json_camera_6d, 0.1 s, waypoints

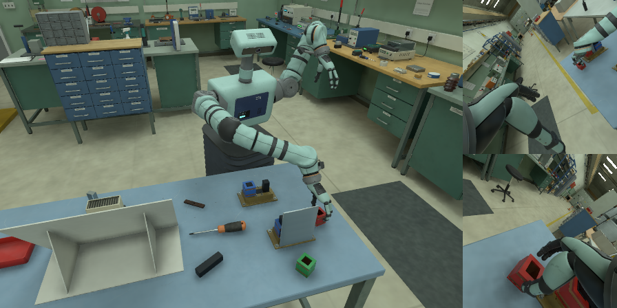R 320 208 1000, 2 84 54, 42 49 -77, 54, tips 13 7 105, 18 73 106, 4 75 105. L 393 -298 1170, 1 84 55, -48 -47 74, 81, tips 13 10 103, 18 -89 104, 3 -90 105. Base. Camera 778, -1 -84 -55
{"right": {"position": [0.320, 0.208, 1.000], "rotation": [0.907, -0.243, 0.345, 0.421, 0.486, -0.766], "gripper": 0.054, "thumb": [0.013, 0.007, 0.105], "index": [0.018, 0.073, 0.106], "middle": [0.004, 0.075, 0.105]}, "left": {"position": [0.393, -0.298, 1.170], "rotation": [-0.874, 0.276, -0.399, -0.485, -0.473, 0.736], "gripper": 0.081, "thumb": [0.013, 0.010, 0.103], "index": [0.018, -0.089, 0.104], "middle": [0.003, -0.090, 0.105]}, "base": [0.000, 0.000, 0.000]}

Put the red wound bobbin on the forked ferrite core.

{"right": {"position": [0.320, 0.225, 1.011], "rotation": [0.913, -0.237, 0.331, 0.407, 0.493, -0.769], "gripper": 0.058, "thumb": [0.013, 0.004, 0.105], "index": [0.018, 0.075, 0.106], "middle": [0.004, 0.074, 0.105]}, "left": {"position": [0.393, -0.299, 1.169], "rotation": [-0.874, 0.276, -0.399, -0.485, -0.474, 0.735], "gripper": 0.081, "thumb": [0.013, 0.010, 0.103], "index": [0.018, -0.089, 0.104], "middle": [0.003, -0.090, 0.105]}, "base": [0.000, 0.000, 0.000]}
